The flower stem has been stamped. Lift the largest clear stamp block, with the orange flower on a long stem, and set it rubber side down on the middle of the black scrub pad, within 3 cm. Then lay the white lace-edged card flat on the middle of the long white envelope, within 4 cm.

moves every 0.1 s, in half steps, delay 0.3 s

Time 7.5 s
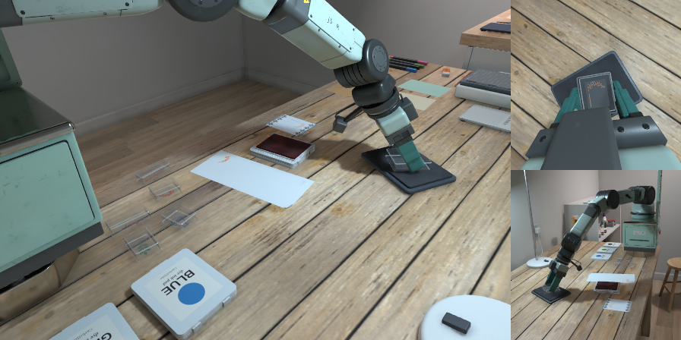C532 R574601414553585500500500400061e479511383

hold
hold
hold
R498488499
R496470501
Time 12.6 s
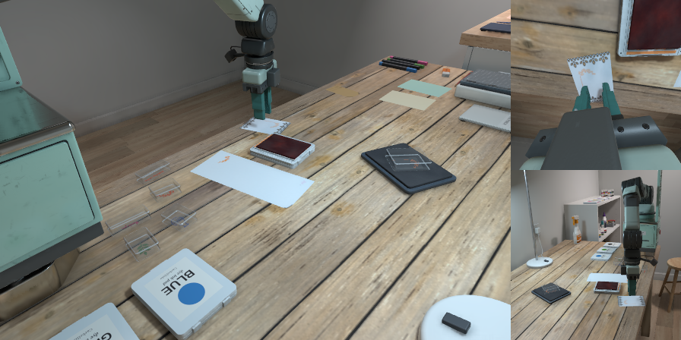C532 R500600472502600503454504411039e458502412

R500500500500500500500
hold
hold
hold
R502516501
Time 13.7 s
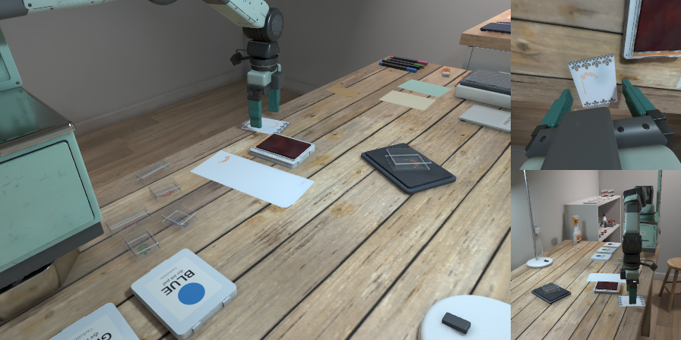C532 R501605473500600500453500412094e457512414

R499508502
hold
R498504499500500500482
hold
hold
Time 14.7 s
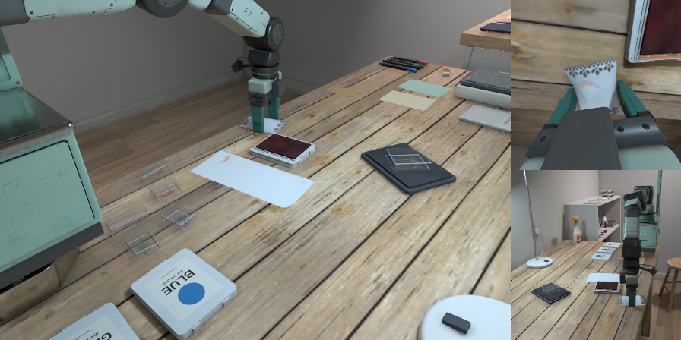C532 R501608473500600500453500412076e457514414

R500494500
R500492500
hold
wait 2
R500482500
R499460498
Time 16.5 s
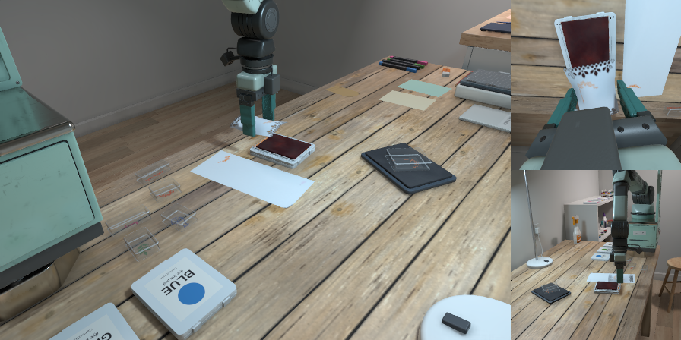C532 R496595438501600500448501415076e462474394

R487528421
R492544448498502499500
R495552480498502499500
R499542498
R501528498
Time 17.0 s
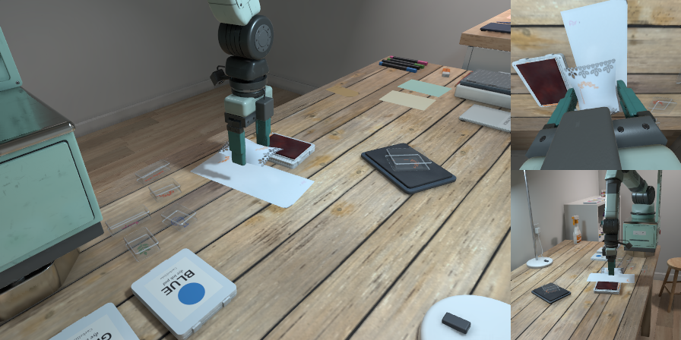C532 R492599413500600500444500417076e465470385

R500514500
hold
hold
hold
R499498502500500500515
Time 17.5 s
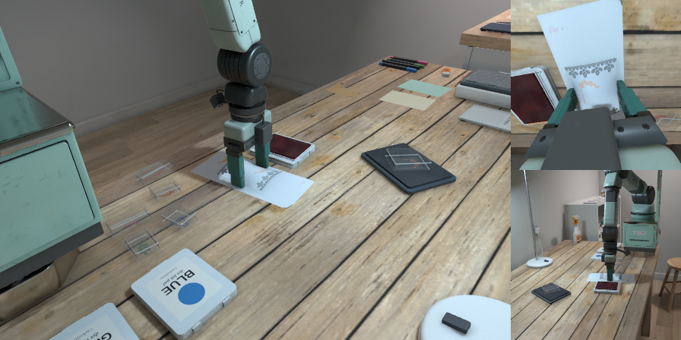C532 R492608412500600500443500418076e467475387

hold
R500500500
hold
R500490500
R500474500
R500452500
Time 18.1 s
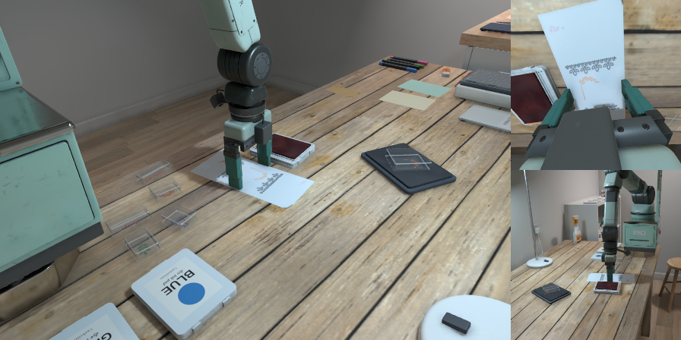C532 R492607412500600500443500418091e467475387

R500432500
R500418500500500500503e478440467
R500414500
R500422500
R500444500
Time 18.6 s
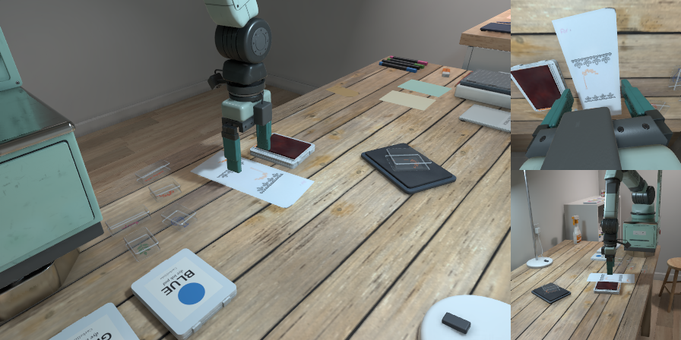C532 R492593412500600500443500418091e463464382

R500470500
R500486500
hold
hold
hold
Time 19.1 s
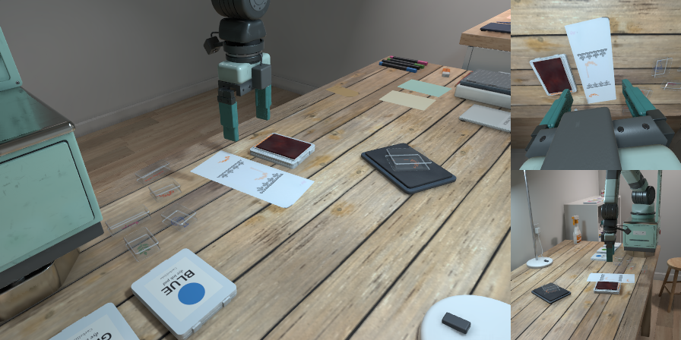C532 R492580412500600500443500418094e458455378

hold
hold
hold
hold
hold
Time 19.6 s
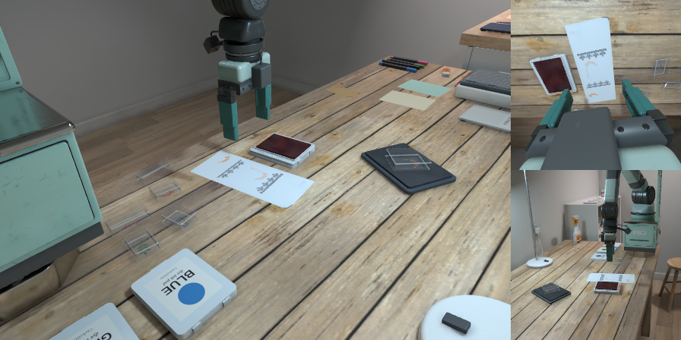C532 R492580412500600500443500418094e458455378

hold
hold
hold
hold
hold
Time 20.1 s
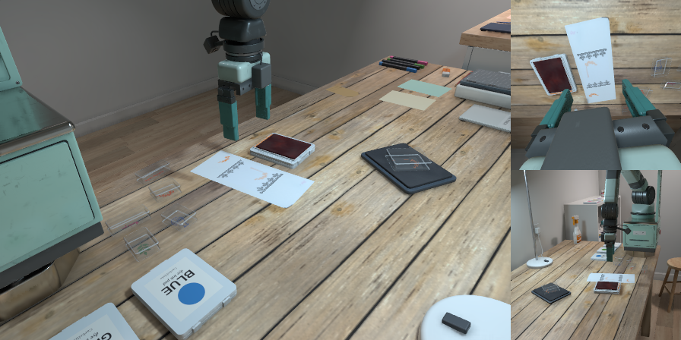C532 R492580412500600500443500418094e458455378

done
